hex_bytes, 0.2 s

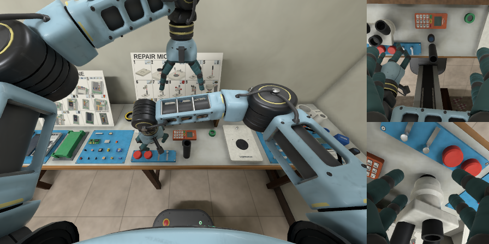R -127 457 274, -11 97 21, -85 2 -53, 56, tips 19 -36 131, 19 36 131, -19 36 131, -19 -36 131. L -5 233 364, 0 100 0, 100 0 0, 112, tips 19 66 131, 19 -66 131, -19 -66 131, -19 66 131. Base. Head 0 50. Camera 1368, 0 77 64, 100 0 0

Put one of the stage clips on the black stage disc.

83A8158ED80680583F7F9800800800800800800800800800800800800800800800800800800000800800800800800800800800800800800800800800800800800
